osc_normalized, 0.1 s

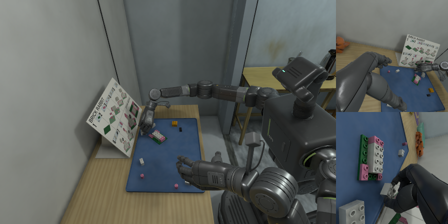R 718 -281 40, 52 2 -86, -4 100 0, 14, tips 15 26 124, 15 67 125, 7 43 69, -10 41 61, -21 40 55. L 501 166 336, 0 -84 -54, -100 -3 4, 96, tips 15 12 123, 21 -106 124, 4 -106 125, -13 -107 122, -28 -104 102. Camera 597 504 789, -3 -78 -62, -99 8 -6

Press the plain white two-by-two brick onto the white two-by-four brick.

[-0.051, 0.012, 0.050, 0.000, -0.001, 0.127, 1.00, 0.000, 0.000, 0.000, 0.000, 0.000, 0.000, 0.001, -0.001, -0.006, 0.000, 0.000, -0.006, -0.004, 0.000, -0.010, 0.000, 0.000, 0.000, 0.000, 0.000, 0.000, -1.00, 0.000, 0.000, 0.000, 0.000, 0.000, 0.000, 0.000, 0.000, 0.000, 0.000, 0.000, 0.000, 0.000, 0.000, 0.000]
